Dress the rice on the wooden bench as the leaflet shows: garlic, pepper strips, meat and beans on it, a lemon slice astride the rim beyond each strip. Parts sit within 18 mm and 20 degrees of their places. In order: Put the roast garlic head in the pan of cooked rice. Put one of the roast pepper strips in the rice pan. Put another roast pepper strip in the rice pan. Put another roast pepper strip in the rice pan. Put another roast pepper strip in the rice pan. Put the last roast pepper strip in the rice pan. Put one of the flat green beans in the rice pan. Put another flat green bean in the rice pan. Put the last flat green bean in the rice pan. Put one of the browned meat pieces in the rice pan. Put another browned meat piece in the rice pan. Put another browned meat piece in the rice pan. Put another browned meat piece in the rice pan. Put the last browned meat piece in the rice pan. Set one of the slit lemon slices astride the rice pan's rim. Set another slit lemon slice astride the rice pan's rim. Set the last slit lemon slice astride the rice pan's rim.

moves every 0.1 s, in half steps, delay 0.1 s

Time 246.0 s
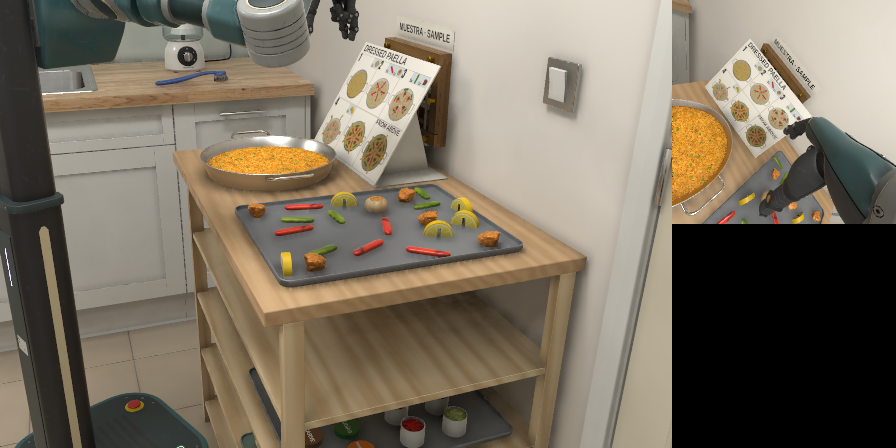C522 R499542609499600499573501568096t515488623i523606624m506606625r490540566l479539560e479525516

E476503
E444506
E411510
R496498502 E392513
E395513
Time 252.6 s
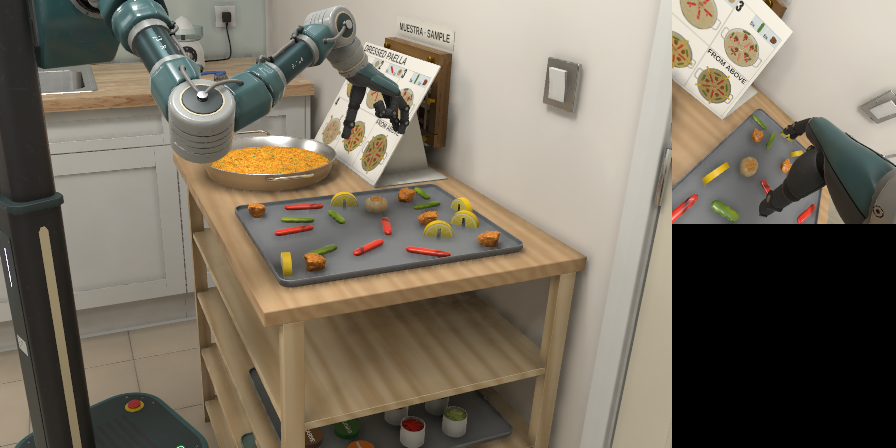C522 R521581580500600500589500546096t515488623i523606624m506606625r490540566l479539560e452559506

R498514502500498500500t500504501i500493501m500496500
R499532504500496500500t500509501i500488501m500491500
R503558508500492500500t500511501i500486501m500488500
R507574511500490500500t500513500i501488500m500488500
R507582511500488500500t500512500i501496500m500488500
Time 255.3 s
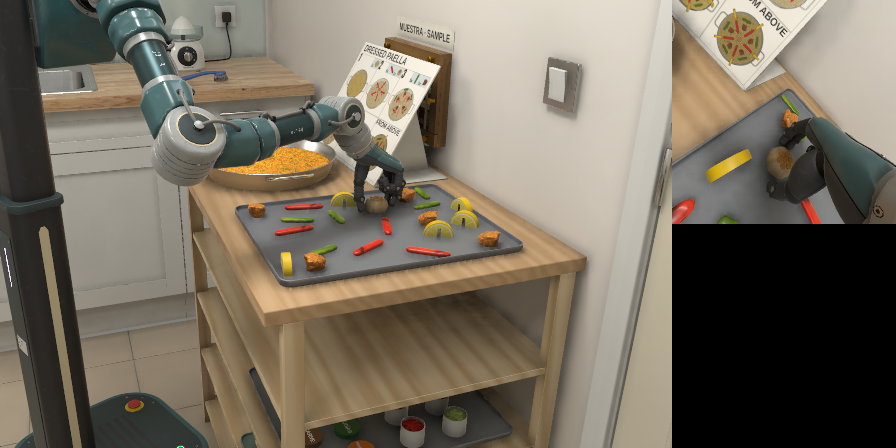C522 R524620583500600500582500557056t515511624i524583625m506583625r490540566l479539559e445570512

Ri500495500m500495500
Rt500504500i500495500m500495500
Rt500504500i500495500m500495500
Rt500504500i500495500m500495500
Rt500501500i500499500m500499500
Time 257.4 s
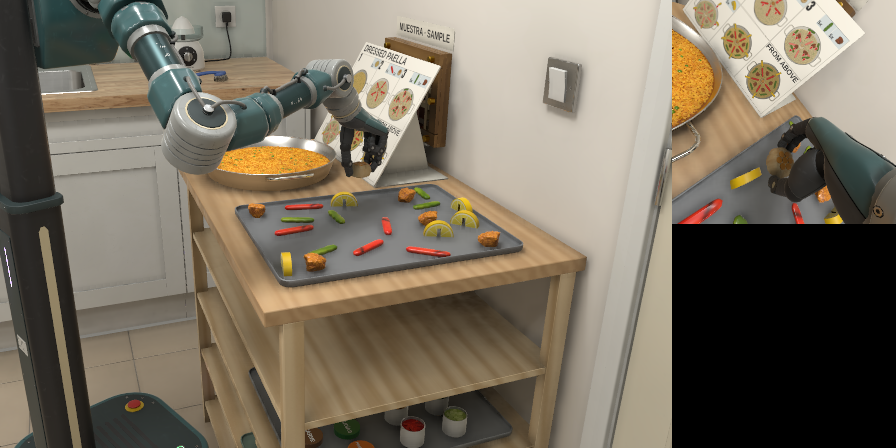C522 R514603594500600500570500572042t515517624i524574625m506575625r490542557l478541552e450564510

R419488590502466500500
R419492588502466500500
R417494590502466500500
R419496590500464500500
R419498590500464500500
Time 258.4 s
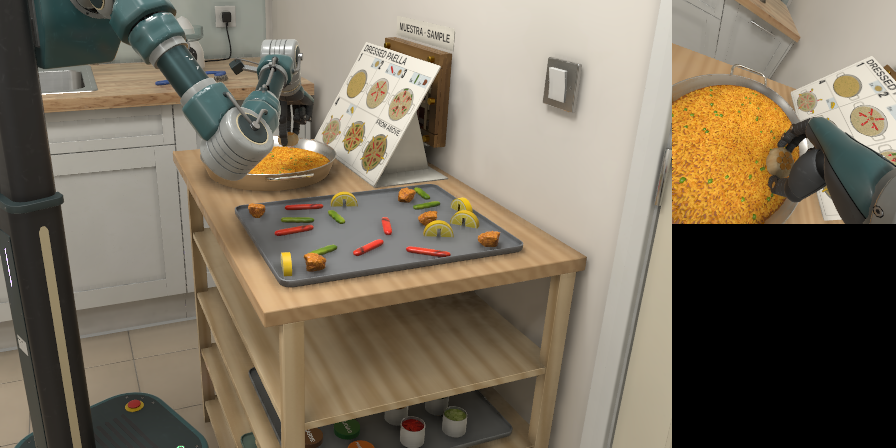C522 R474601638499600500517500598042t515517624i524574625m506575625r490542557l478541552e461577537

R455558548500472500500
R477566523500482500500
R489558507502492500500
R496534499
R498516500
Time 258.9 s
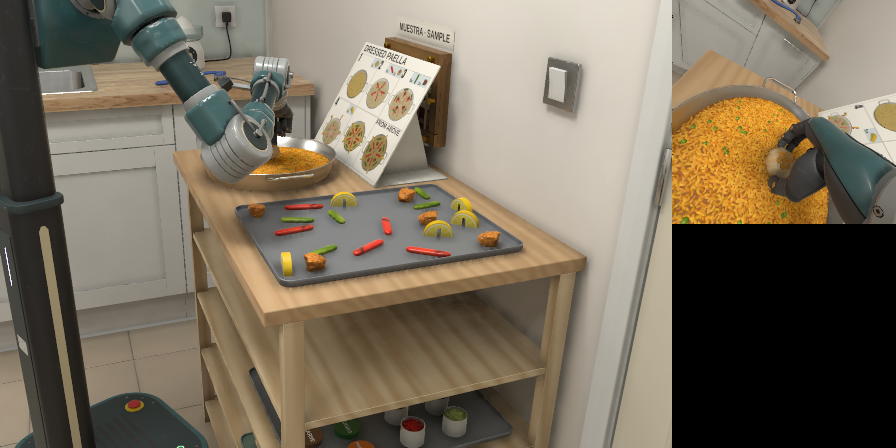C522 R465613650499600500498500600042t515517624i524574625m506575625r490542557l478541552e459582546

R498502500500500500500t501503500i500498500m500498500
Rt500501500i500500501m500499500
Rt500499500i500501500m500501500
Rt500498500i500502500m500502500
Rt500498500i500503500m500503500
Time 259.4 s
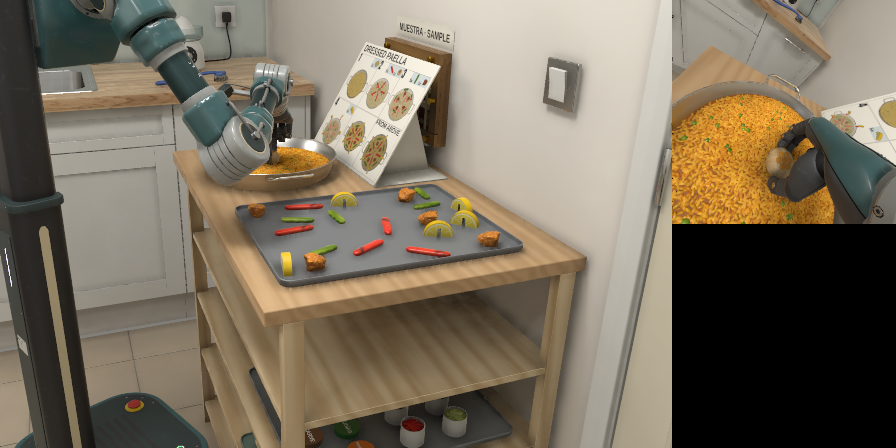C522 R465615649499600500497500600044t515516624i524575626m506575626r490542557l478541552e458582546

Rt500498500i500503500m500503500
Rt500499500r500500502l500500502
Rr500498503l501498503
Rt500498500i500503500m500503500r500497504l501497503
Rr500498504l500498503
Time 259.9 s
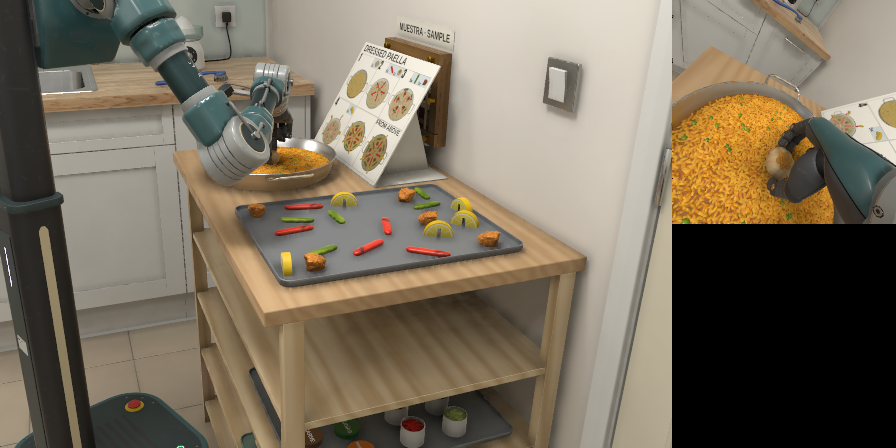C522 R465615649499600500497500600050t515514624i524579626m506579626r490541560l479540555e458582546

Rr500499503l500499502
Rr500500502l500500502
Rr500500502
Rl501500501
Rr500500502l500501501
Rr500501501
Rr500501501l500501501
hold
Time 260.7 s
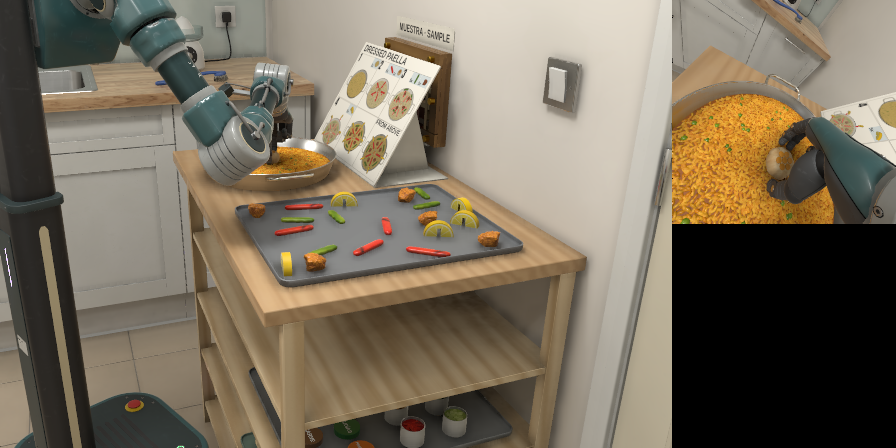C522 R465615649499600500497500600054t515512624i524581626m506582626r490540566l478539559e458582546

hold
R498500500
hold
R496500497
R496500499
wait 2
R498480500
R499458496t500503500i500497500m500497500
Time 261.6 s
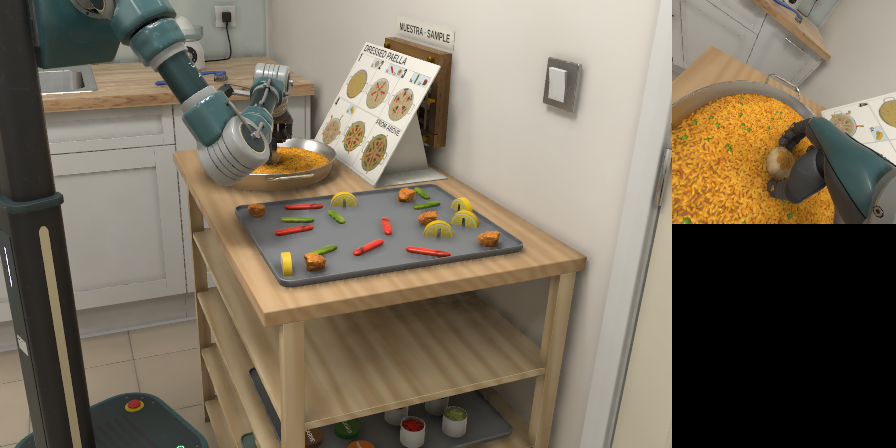C522 R464615649499600500497500600054t515512624i524581626m506582626r490540566l479539559e458582546

R504440472500496500500t500508500i500492500m500491500
R510442441500490500500t500512500i500488500m500487500
R516462409500486500500t500501500i500498500m500499500
R519486390500486500500t500505499i499496499m500497499r500500499l500500499
R520500382500486500500t500501500i500496500m500496500r499500500l500500501e494422378
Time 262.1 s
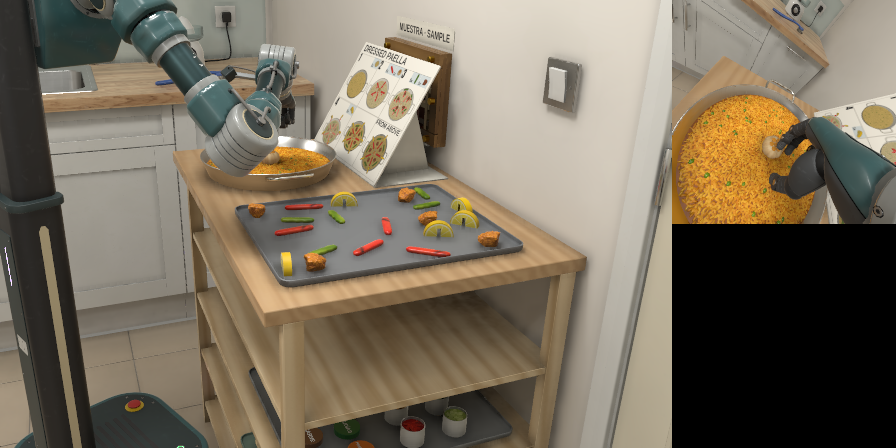C522 R467604636499600500491500600038t515520625i524573626m506573626r490540566l479539559e463575536

R520502382500484500500t500504500i500495500l500500501e490408382
R520504384498484500500t500503500m500497500r500500501e491394392
R521504388498486500500t500503499i500497499m500498499r501500500l501500500e489384402
R521502394500486500500t500501500i500499500m500500499e479398418
R518502399500486500500t500501500i500499500m500499500e452446435
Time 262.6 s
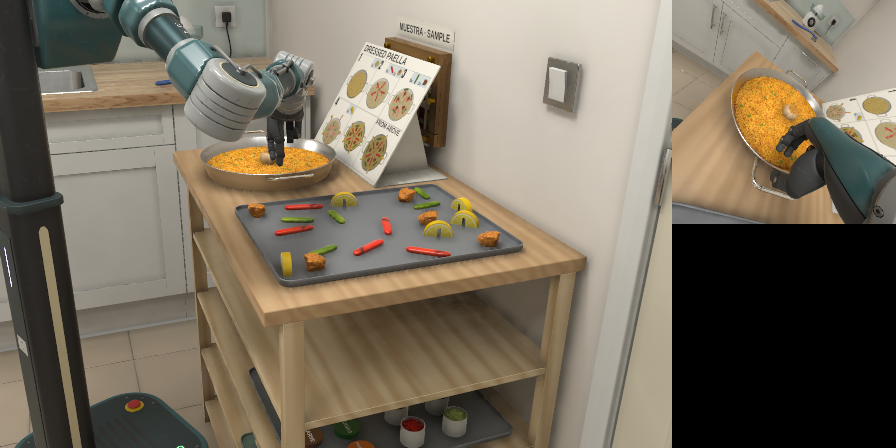C522 R473604607499600500479499598027t515525624i524567625m506567625r490540566l479539560e461551508

R516504397498486500500t500505499i500498499m500497499r500500498l500500498e431488446
R517504389498486500500t500501501i500501500m500500501r499500500l500499500
R520504382498486500500m500501500
R521504378498486500500t500498501r500500501l500500501
R521504380498486500500e428520480
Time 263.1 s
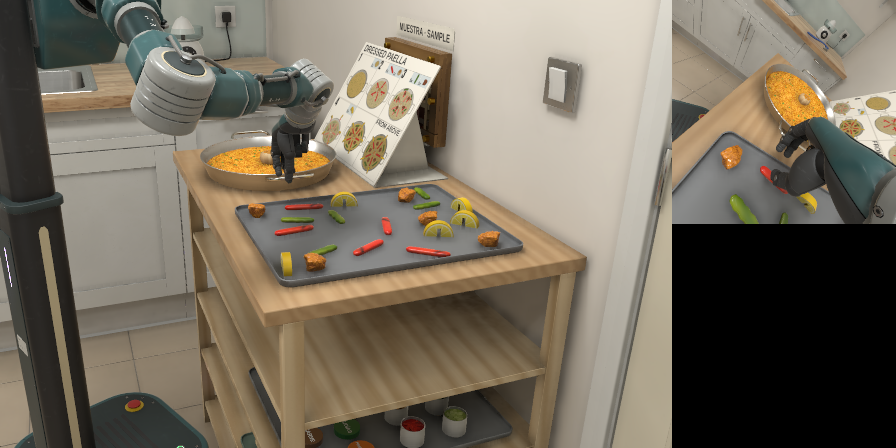C522 R479605580500600501467499594026t515526625i524568625m506567625r490540566l479539560e445545494

R520506386498486502500e439528490
R516506401498488502500
R511504423498490502500e472514498
R505502450498492502500e484512502
hold
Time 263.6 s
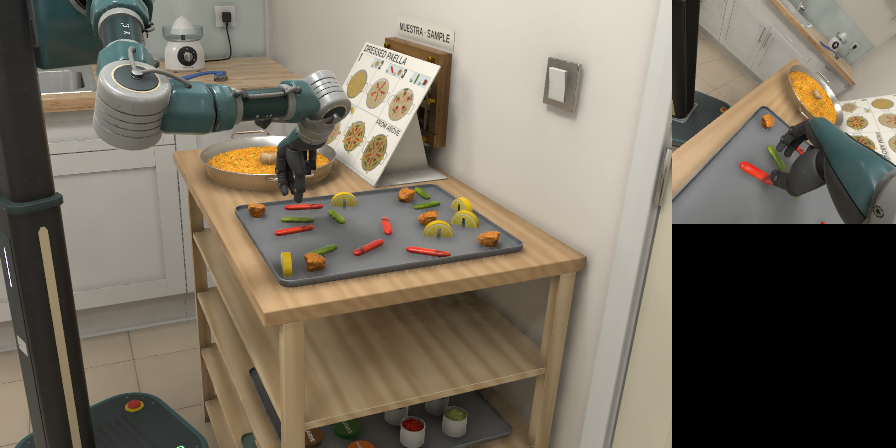C522 R484605556500600501457499590027t515526625i524568626m506567625r490540566l479539560e431550491

R499502496
hold
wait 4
R501500504
hold
hold
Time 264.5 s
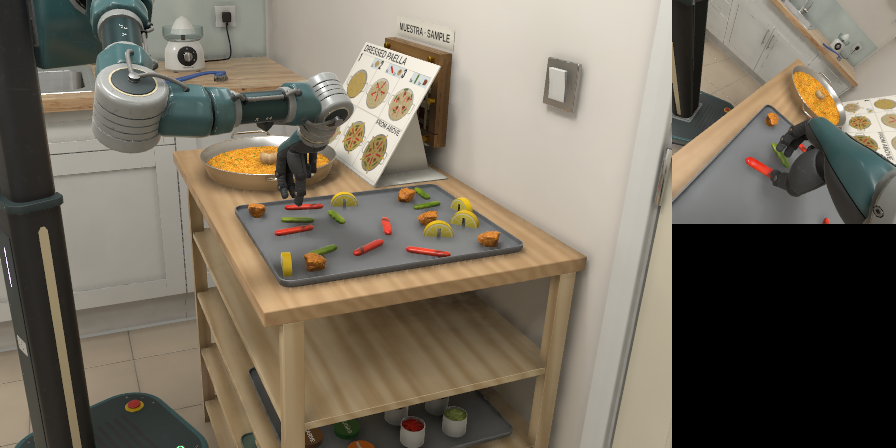C522 R484606554499600500456499590027t515526625i524568626m506567625r490540566l479539560e430551491

hold
R498522500
R498546500498500500500
R498562500
R500562500498500500500t500502500i500498500m500498501
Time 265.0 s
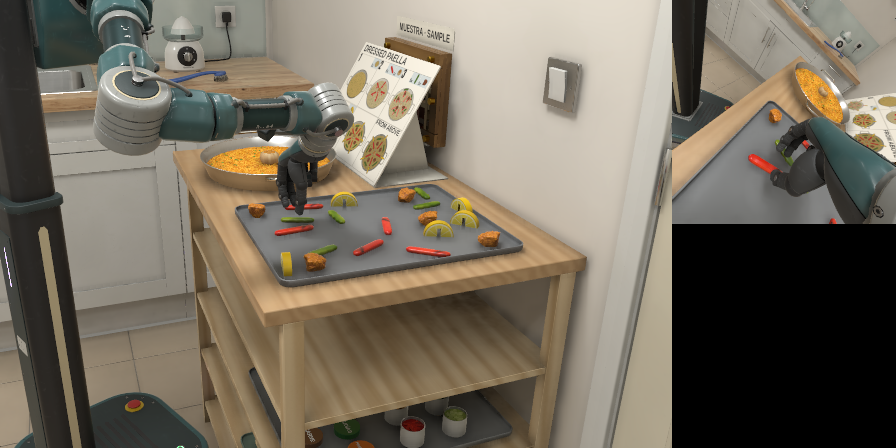C522 R484612554499600500456500590027t515526625i524568626m506567625r490540566l479539560e431552492

R498550500t500506499m500499500r500500499l500500499
R498534502t500502500m500499500r499500500l501500500
R498516502
Rr500500501
Rt500499500
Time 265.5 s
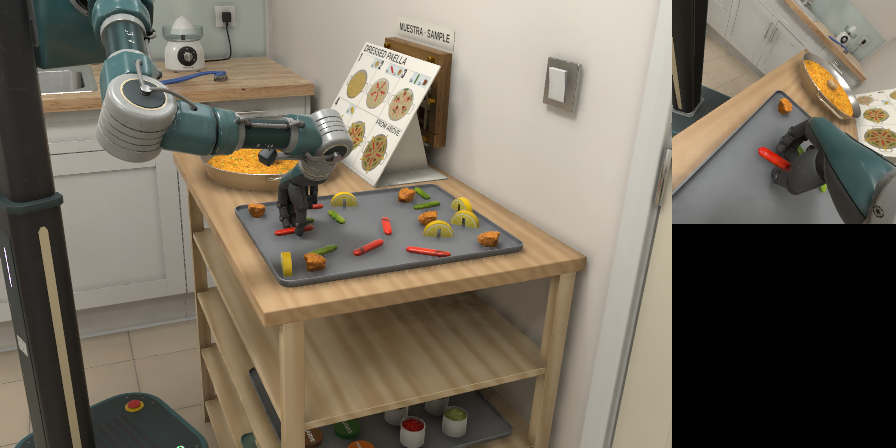C522 R484621554499600499456500590022t515529625i524566626m506566625r490540566l479539560e431555494

Rt500503500i500497500m500498500
Rt500505500i500494500m500495500
Rt500505500
Rt500504500i500496500m500495500
Rt500504499i500498499m500499499r500500499
Rt500506498i499497499m500499499r500500497l500500498
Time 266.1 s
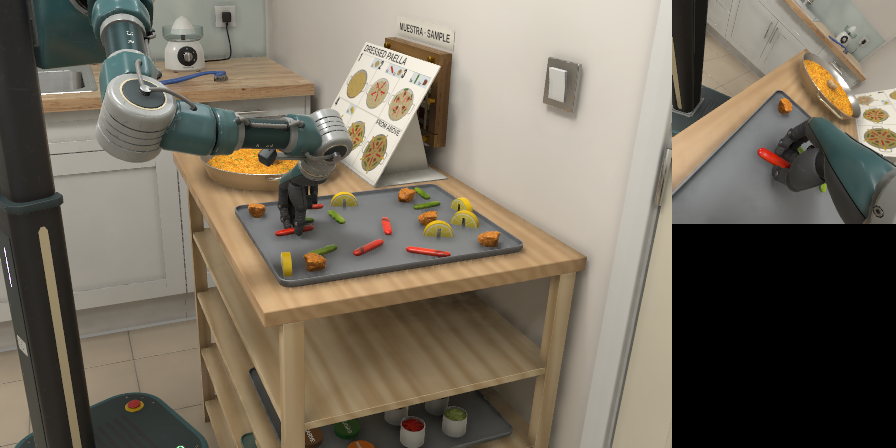C522 R484621554499600499456500590014t515532625i524561626m506561626r490540566l479539560e431555494

Ri499498499l500500497
Rt501506498i499496499m500497499r500500497
Rr500500497l500500497
Rr500500497
Rl500501498
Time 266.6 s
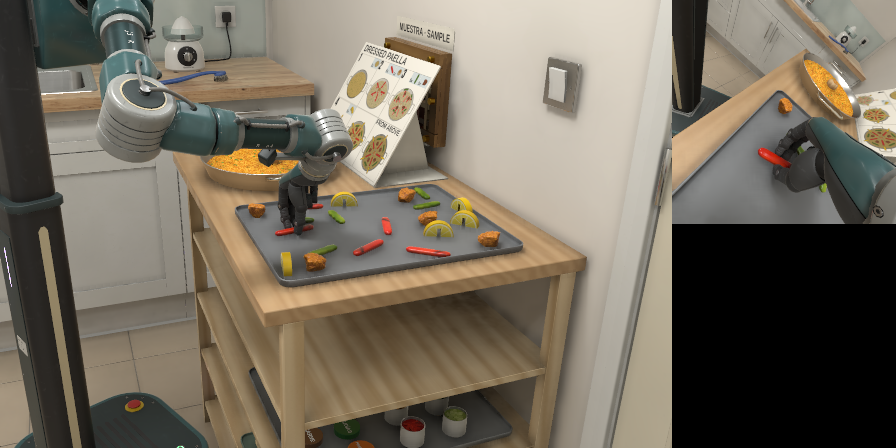C522 R484621554499600499456500590012t515534624i523560625m506561625r490540562l479539556e431555494

hold
R498490502r500501499l500501499
R498472502
R495448507
R491424519500498500500r500501499
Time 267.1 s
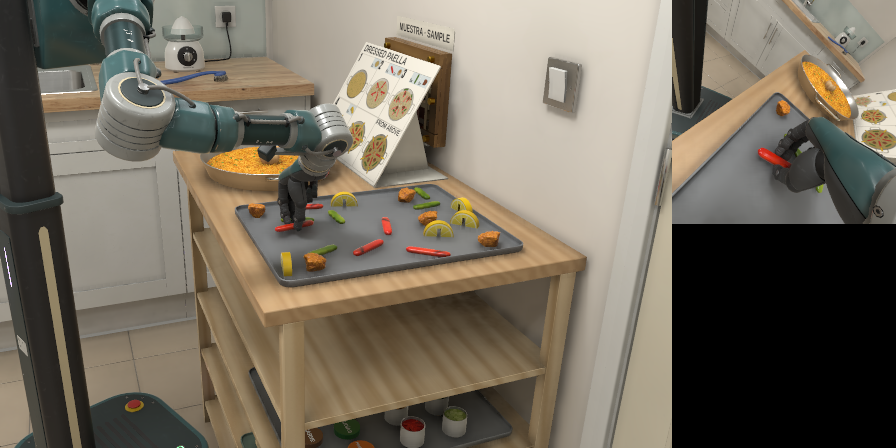C522 R484616554499600499456500590012t515534624i523560625m506561625r490541560l478540554e431554493

R482424546500496500500
R467446578500496500500e526486502
R458470603500496500500
R455486611500496500500
R454492613500496500500
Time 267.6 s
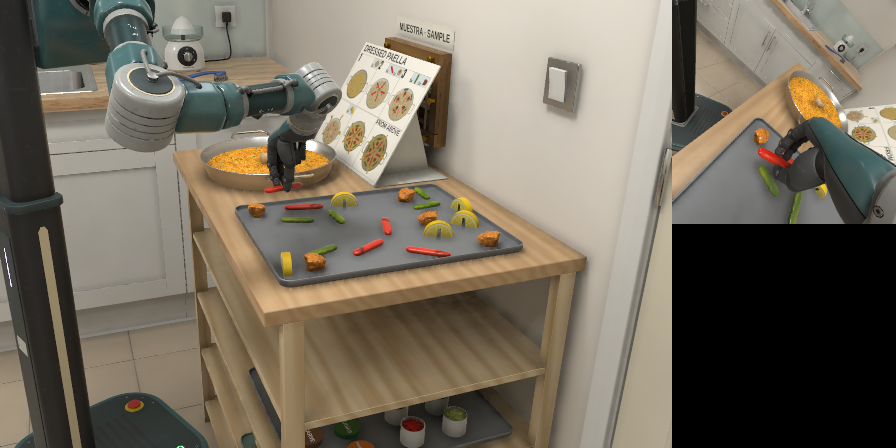C522 R477604570499600499453501589012t515534624i523560625m506561625r490542559l478540554e435551493

R452494613500494500500
R452496613
R454496613502496500500
R454498613502496500500
R452498613502496500500e552560580
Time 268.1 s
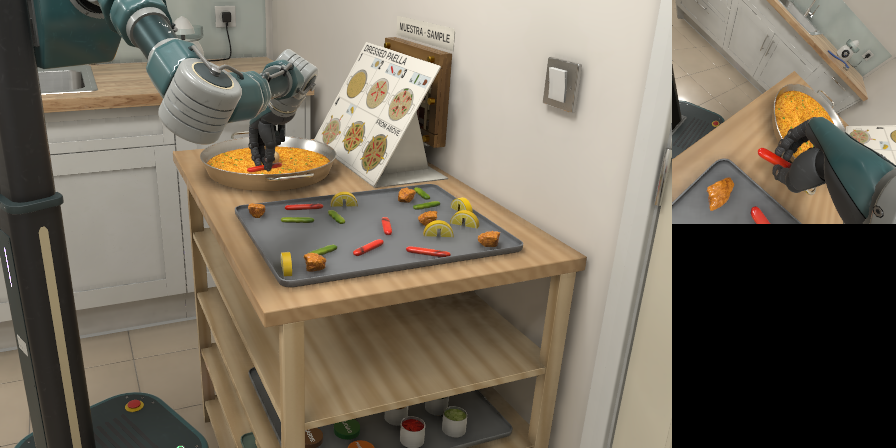C522 R466603597499600498450501587012t515534624i523560625m506561625r490542559l478540554e453550501

R452500615502496500500e531588595
R450500616502496500500e520596608
R450502612502494500500e513584613
R451508610e505574614
R459526593500496500500e495558594
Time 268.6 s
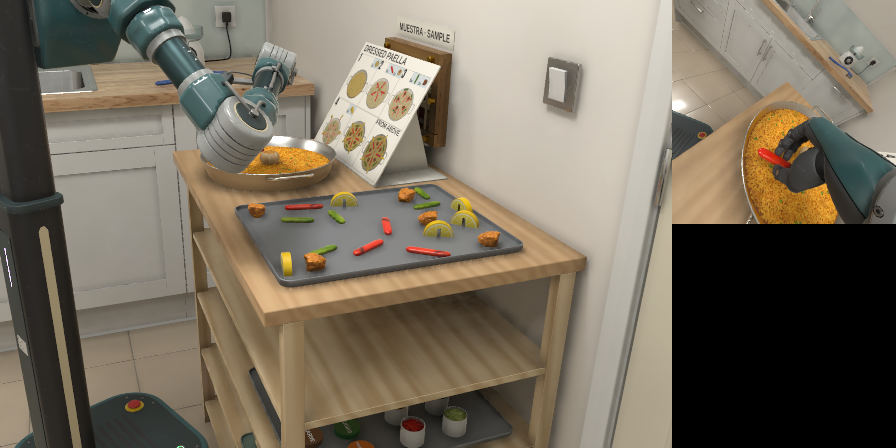C522 R454603625499600499446501584012t515534624i523560625m506561625r490542559l478540554e462570526

R469552564500496498500e484544560
R482564532
R490556511
R498534502502500500500
hold
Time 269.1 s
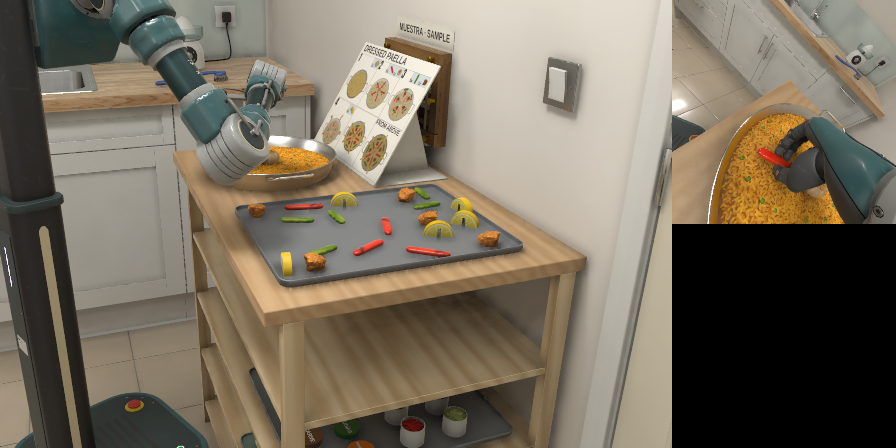C522 R449615637500600498444501583012t515534624i523560625m506561625r490542559l478540554e458580540

Rt500503500i500498500m500499500
Rt500501500i500499500m500499500
Rt500499500i500501500m500501500
R496500499t500499500i500502500m500502500
hold
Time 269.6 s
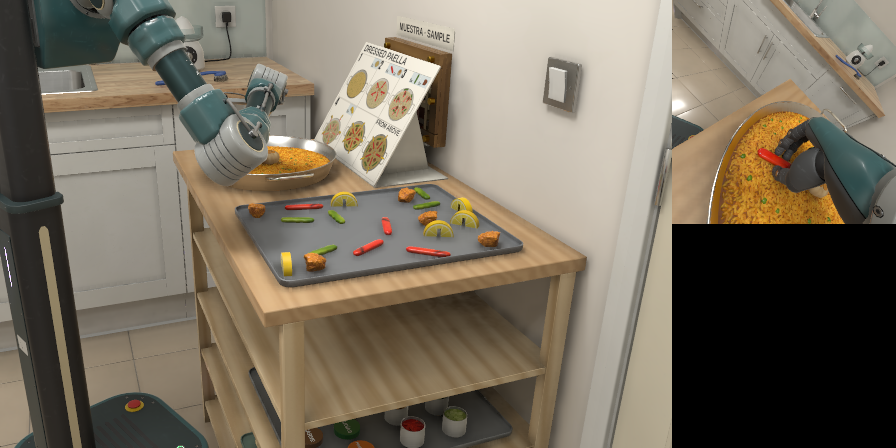C522 R449616637499600499444500583014t515532625i524561626m506562625r490542559l478540554e458580540

hold
Rm500499500
hold
Rt500498500i500502500m500501500
hold
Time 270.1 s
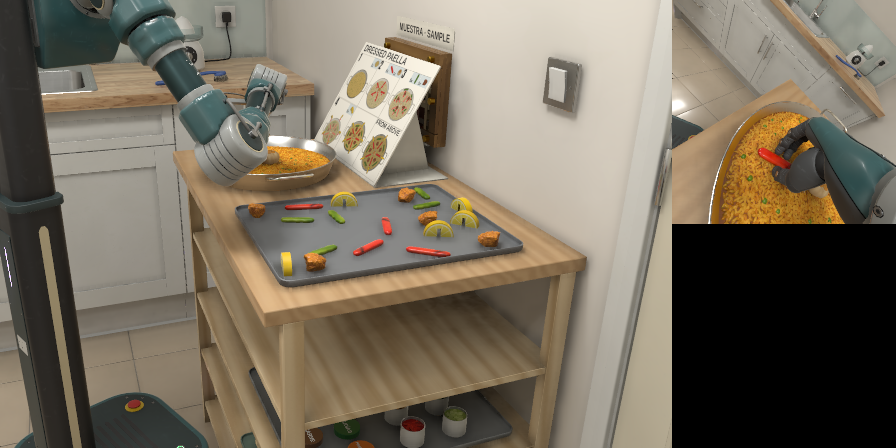C522 R449616637499600499444500583017t515531625i524563626m506563625r490542559l478540554e458580540

hold
Rt500498500i500502500m500501500r500500502l500500502
hold
Rr500499503l500499502
Rm500501500r500499503l501499503
Rr500499503
hold
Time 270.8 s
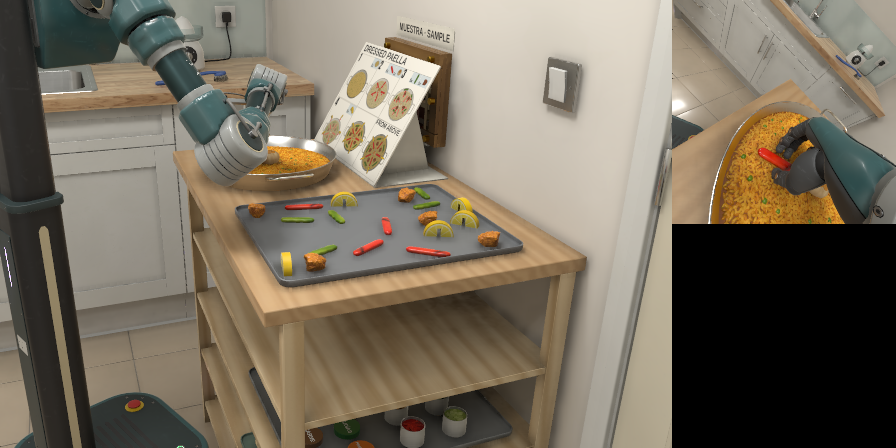C522 R449616637499600499444500583021t515529625i524565626m506565625r490541562l478539557e458580540

Rr500500502l500500502
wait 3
Rr500500501
hold
hold
R496480499
R498460498t500498500i500502500m500502500
R508438487500506500500t500497500
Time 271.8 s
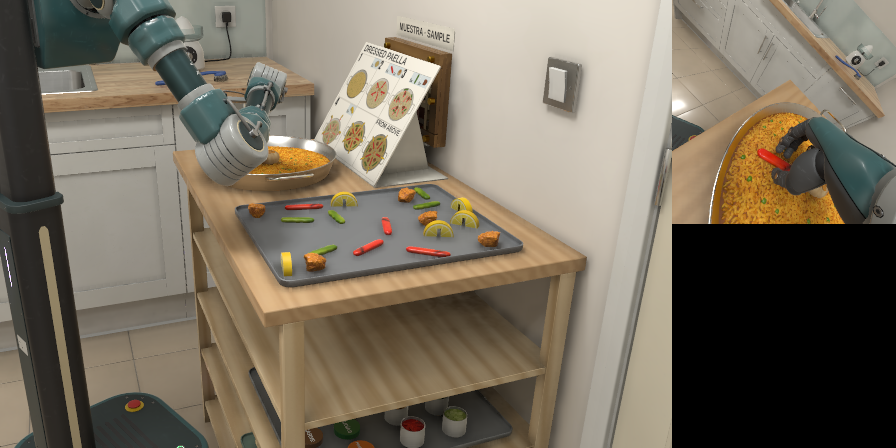C522 R449614637499600499444500583022t515529625i524566626m506565625r490540566l479539560e458580540

R520432468500512500500m500502500
R540450443500516500500
R555480421500518500500e498448409
R563500408500520500500
R563506406500522500500
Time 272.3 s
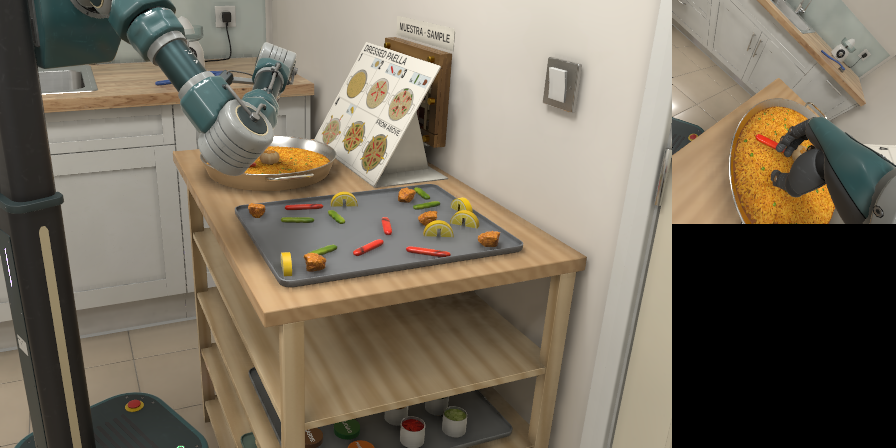C522 R458603625499600499455500589027t514526625i524567626m506568625r490540566l479539560e461572529

R565506410498522498500
R565506410498520498500e477426416
R565504410500520500500e470436427
R563506410500520500500e458454438
R560504413498520500500
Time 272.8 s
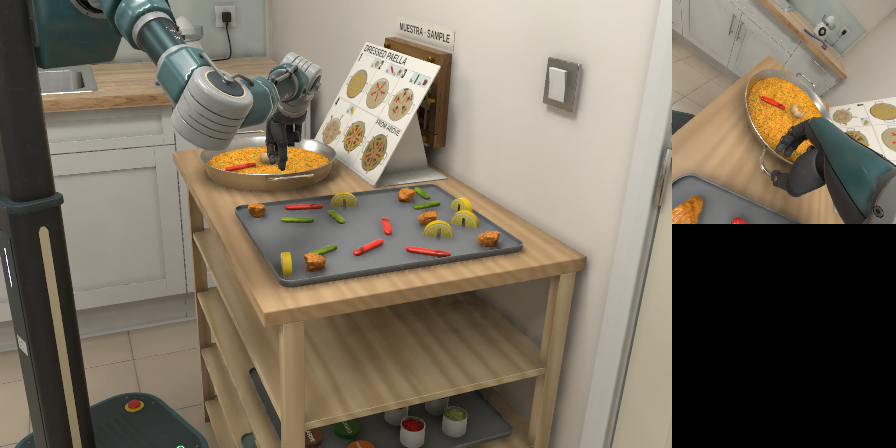C522 R475605602499600500472500596027t515526625i524567626m506568625r490540566l479539560e456554506

R556504419498518498500
R545504436498516500500
R531504452498512500500
R515500476
hold
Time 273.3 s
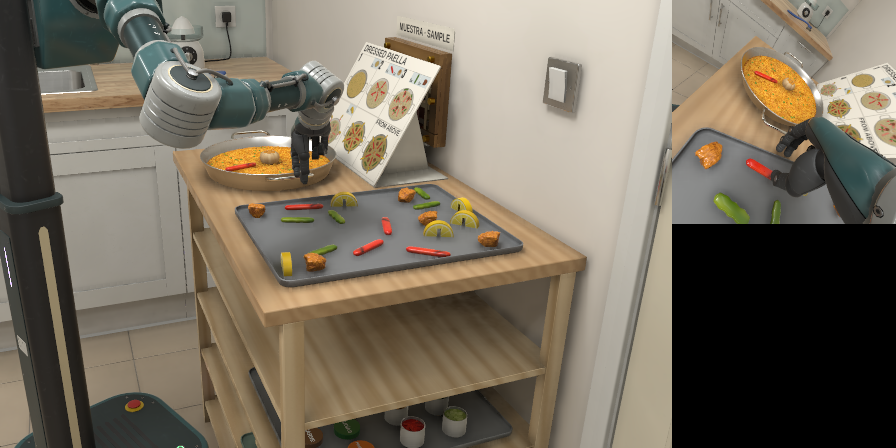C522 R487606585499600500485500599027t514526625i524567626m506568625r490540566l479539560e446551498

R500500502
hold
hold
hold
R496522501
R496546501
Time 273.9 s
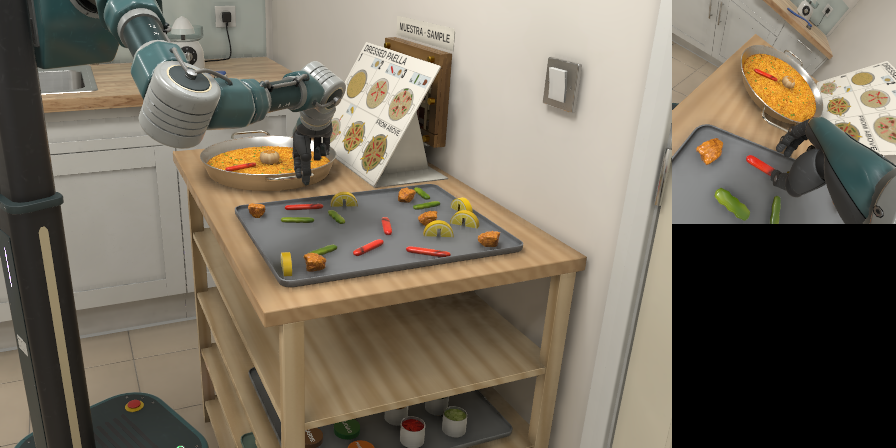C522 R488606585499600499485501599027t514526625i524567626m506568625r490540566l479539560e446551497

R496562501502500500500
R498562502t501502500i500498500m500498500
R498552500
R498536500
R498516502t500501500
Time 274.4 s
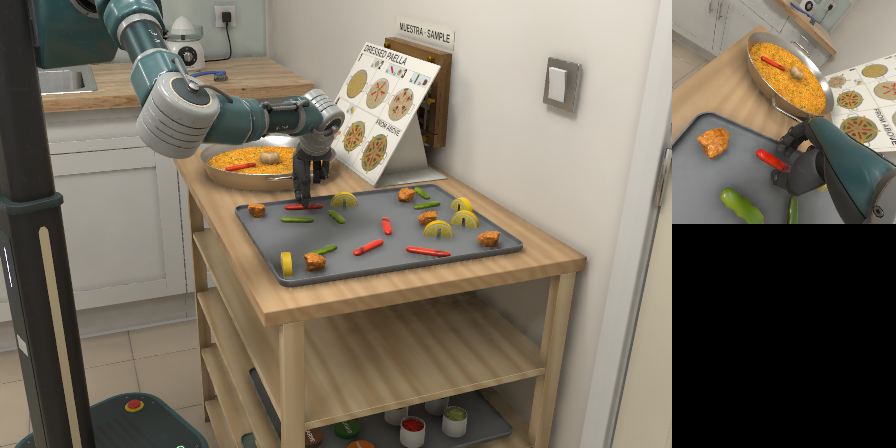C522 R487619585499600500485500599024t515527625i524566626m506566625r490540566l479539560e445556500

hold
hold
Rt500504500i500496500m500497500
Rt500506500i500494500m500495500
Rm500495500
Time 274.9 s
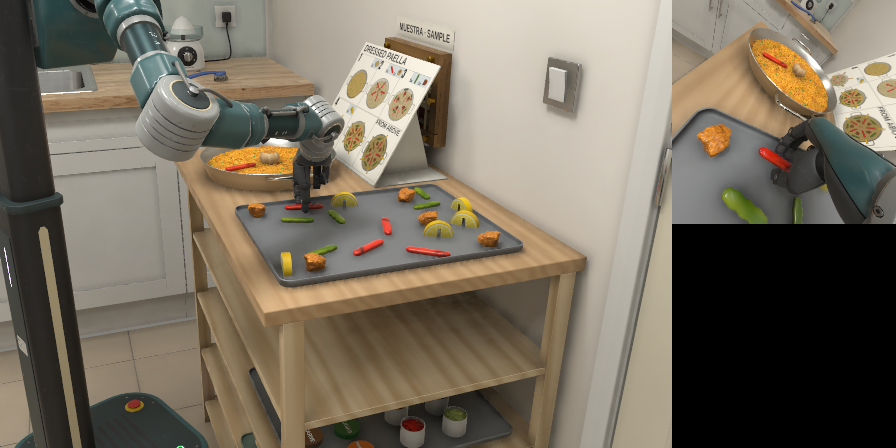C522 R487621585499600500485500599021t515528625i524564626m506564625r490540566l479539560e444557500

Rt500503499i500498499m500499500
Rt500508498i500496499m500498499r500500498l500500499
Rm500498499r500500497l500500497
Rl501500497
Ri499497499m500497499r500500497
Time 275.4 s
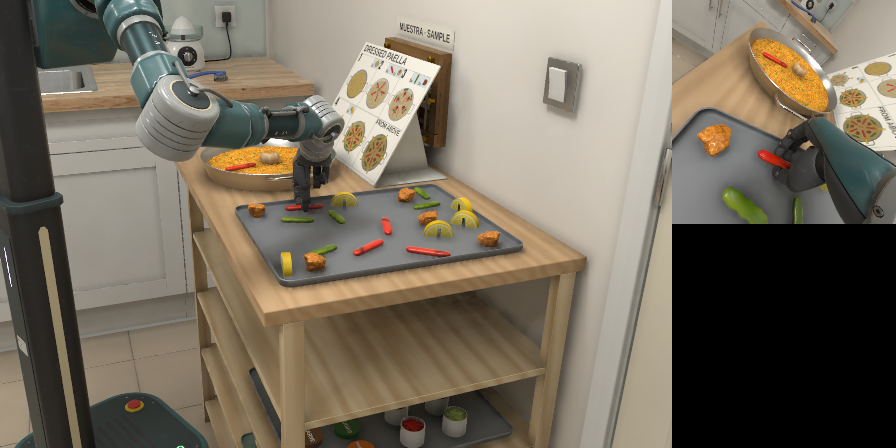C522 R487621585499600500485500599013t515532624i524559625m506561625r491540564l479539558e444556500

Rr500500497l501501498
Rm500498499l500500498
Rr499501498l500500498
hold
R498492502
R498474502r500501499l500501499
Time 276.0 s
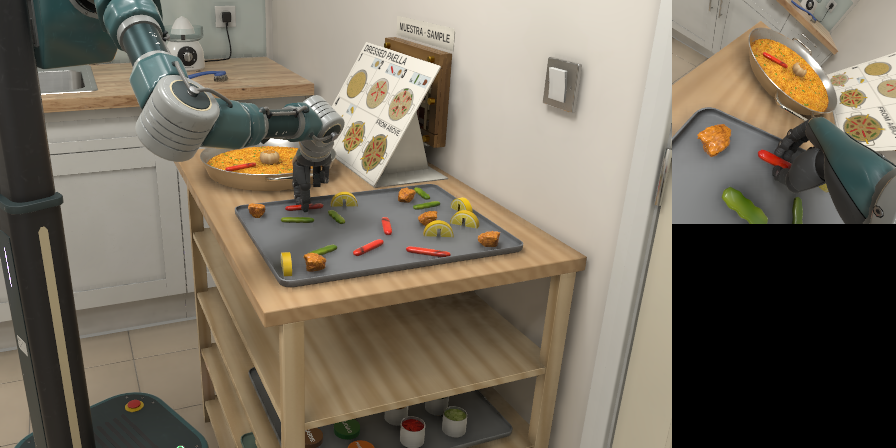C522 R487621585499600500485500599012t515532624i524559625m506561625r490541560l479540555e444557500

R497446506
R496416512500504500500
R495412538500508500500
R494436574500510500500
R492466604500510500500
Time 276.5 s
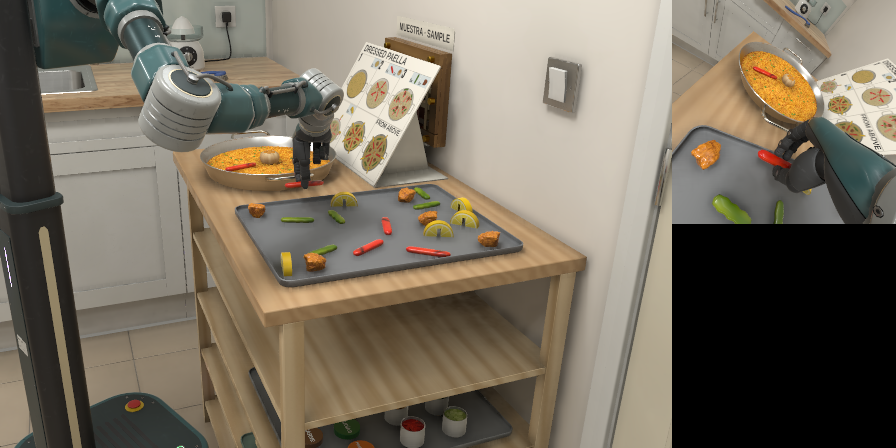C522 R487607588499600500487500599012t515533624i524559625m506561625r490542559l478541554e447552498

R492486616500510500500
R492496618500510500500
R492500620500510500500e540574592
R489500622502512498500
R487498623502512498500
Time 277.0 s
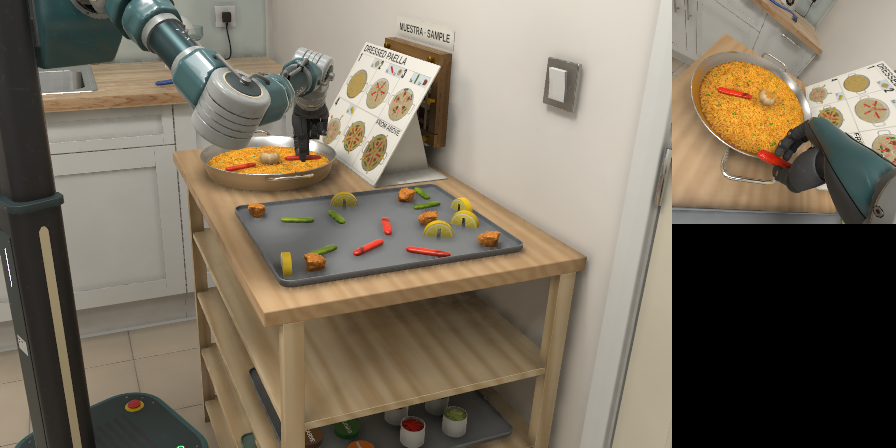C522 R485603618499600499497501600012t515533624i524559625m506561625r490542559l478541554e464563520

R487500621502510498500t502505499
R489504622500510500500
R490522604500510500500
R492548572500508498500
R493566537502506498500
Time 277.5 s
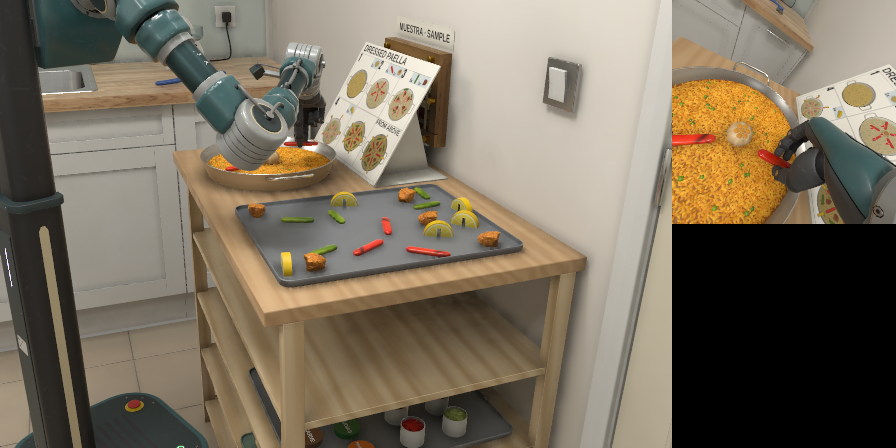C522 R483604645499600499505501600012t516533624i524559625m506561625r490542559l478541554e466574543

R494560511
R498540502
R498518500
Rt500503499i500498499m500499500
R496498497t500501500i500499500m500499500
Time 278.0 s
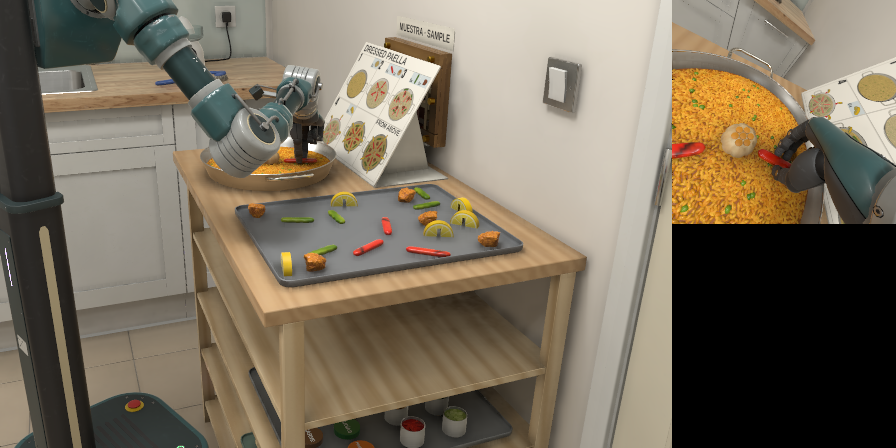C522 R483616650499600500508500600012t516533624i524559625m506561625r490542559l478541554e463579547

Rt500499500i500501500m500501500
Rt500498500i500502500m500502500
Rt500498500i500503500m500503500
Rt500497500i500503500m500503500
Ri500504500r500500502l500500502
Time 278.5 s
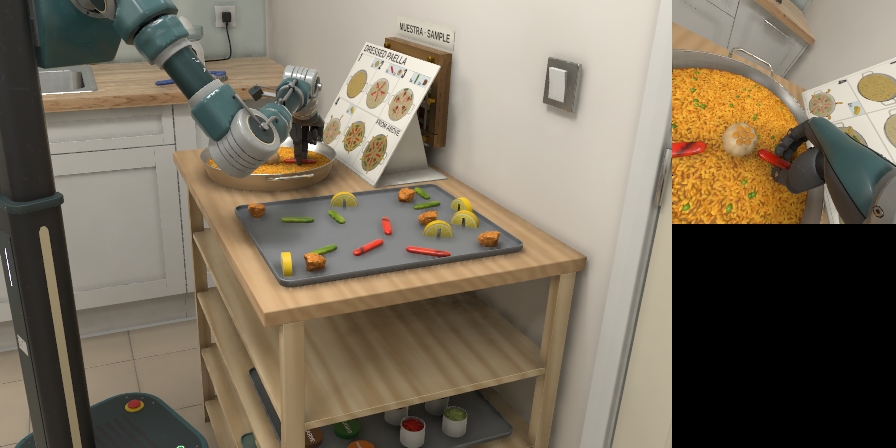C522 R483616649499600500508500600017t515530625i524561625m506563625r490542559l478541554e462579547

Rr500499504l500500503
R498500500r500499505
Rr500498503
Rm500501500r500500502l500500502
Rr500500502
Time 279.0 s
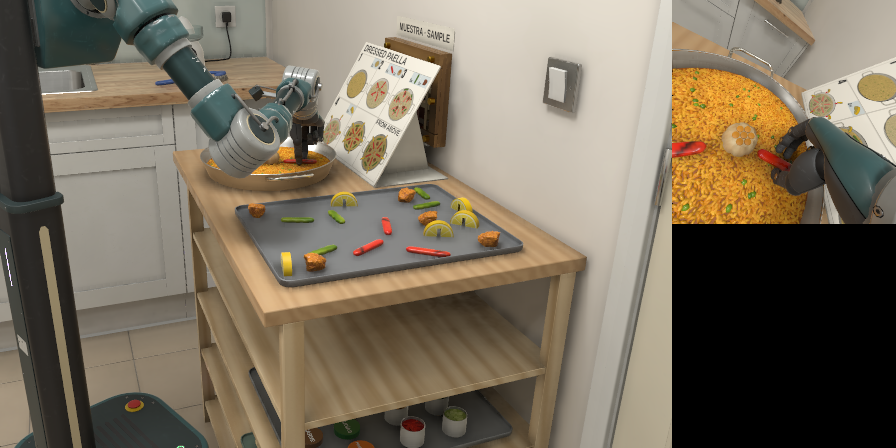C522 R483616649499600500508500600022t515528625i524565625m506565625r490540564l478541557e462579547

hold
Rl500499501
hold
R498496500l501499501
R498480500
R498460498t500498500i500502500m500502500
R509440479500502500500
R520434454500504500500i500502500
